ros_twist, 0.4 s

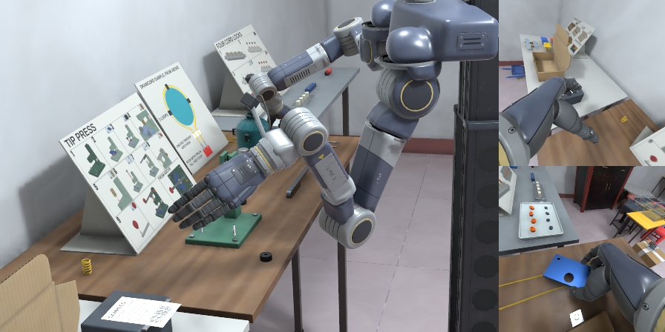R 387 -559 34, 26 -31 -91, -80 -61 -2, 36, tips 15 12 125, 15 80 125, 7 45 63, -10 42 57, -22 41 52. L 490 411 212, 72 -33 -61, -42 -91 0, 96, tips 15 12 123, 21 -106 124, 4 -106 125, -13 -107 122, -28 -104 102. Base. Camera 258 1651 714, 10 -94 -33, -99 -8 -6

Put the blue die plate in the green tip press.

right_twist: {linear: {x: 0.001, y: 0.000, z: 0.012}, angular: {x: 0.00, y: 0.00, z: 0.00}}
right_gripper: {position: 0.020}
right_thumb: {thumb_x: 0.000, thumb_y: 0.000, thumb_z: 0.000}
right_index: {index_x: 0.000, index_y: 0.000, index_z: 0.000}
right_middle: {middle_x: 0.000, middle_y: 0.000, middle_z: 0.000}
right_ring: {ring_x: 0.000, ring_y: 0.000, ring_z: 0.000}
right_little: {little_x: 0.000, little_y: 0.000, little_z: 0.000}
left_twist: {linear: {x: 0.000, y: 0.000, z: 0.000}, angular: {x: 0.00, y: 0.00, z: 0.00}}
left_gripper: {position: 0.096}
left_thumb: {thumb_x: 0.000, thumb_y: 0.000, thumb_z: 0.000}
left_index: {index_x: 0.000, index_y: 0.000, index_z: 0.000}
left_middle: {middle_x: 0.000, middle_y: 0.000, middle_z: 0.000}
left_ring: {ring_x: 0.000, ring_y: 0.000, ring_z: 0.000}
left_little: {little_x: 0.000, little_y: 0.000, little_z: 0.000}
cmd_vel: {linear: {x: 0.000, y: 0.000}, angular: {z: 0.000}}
